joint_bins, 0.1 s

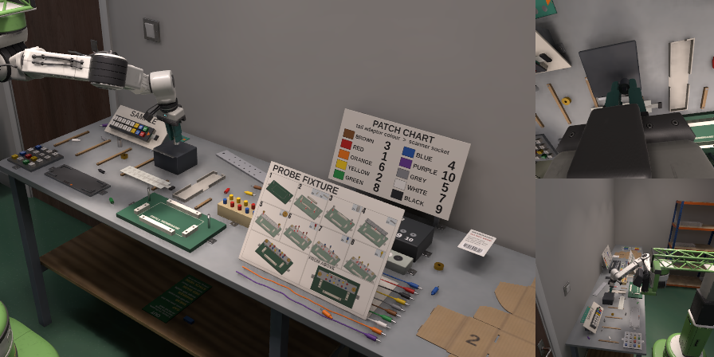R joints 82 96 -116 118 74 -55 40, 758 -268 133, 20 0 -98, 1 -100 0, 18. Torso joints 468. Base. Camera -664 -1680 1079, 71 50 -49, 59 -81 3

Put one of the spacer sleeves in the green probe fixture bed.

141 133 127 138 128 131 124 25 123 128 128 128
